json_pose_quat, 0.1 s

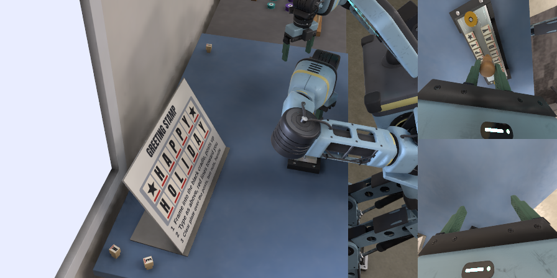R 404 -296 132, 0 1 -100, -73 -69 -1, 100. L 330 36 111, 0 0 -100, -82 57 0, 30. Base. Camera 441 1144 1033, 14 -71 -69, -98 -21 2
{"right": {"position": [0.404, -0.296, 0.132], "rotation": [0.004, -0.918, 0.396, 0.002], "gripper": 0.100}, "left": {"position": [0.330, 0.036, 0.111], "rotation": [0.000, 0.461, -0.887, 0.001], "gripper": 0.030}, "base": [0.000, 0.000, 0.000]}

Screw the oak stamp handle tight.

{"left": {"position": [0.331, 0.036, 0.113], "rotation": [0.001, 0.224, -0.975, 0.001], "gripper": 0.019}}
